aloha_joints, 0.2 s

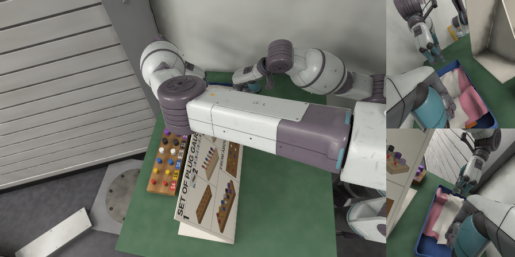R joints 27 12 -36 118 9 -91 20, 553 36 90, -3 -2 -100, 93 37 -3, 0, tips 30 53 100, 26 59 153, 8 54 93. L joints 90 24 -105 53 128 -86 -119, 729 141 75, -1 0 -100, 78 62 -1, 0, tips 30 -54 100, 26 -59 153, 8 -55 93. Torso joints 554. Base. Camera 122 564 945, 47 -27 -84, -68 -72 -14
[1.563, 0.411, -1.827, 0.922, 2.233, -1.498, -2.083, 0.00, 0.030, -0.054, 0.100, 0.026, -0.059, 0.153, 0.008, -0.055, 0.093, 0.473, 0.213, -0.625, 2.067, 0.162, -1.583, 0.346, 0.00, 0.030, 0.053, 0.100, 0.026, 0.059, 0.153, 0.008, 0.054, 0.093, 0.554, 0.000, 0.000, 0.000]

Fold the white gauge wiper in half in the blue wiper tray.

[1.552, 0.411, -1.824, 0.906, 2.239, -1.483, -2.071, 0.00, 0.030, -0.055, 0.100, 0.026, -0.060, 0.154, 0.009, -0.054, 0.094, 0.535, 0.224, -0.688, 1.978, 0.209, -1.515, 0.357, 0.00, 0.030, 0.054, 0.100, 0.025, 0.061, 0.154, 0.008, 0.054, 0.094, 0.554, 0.000, 0.000, 0.000]
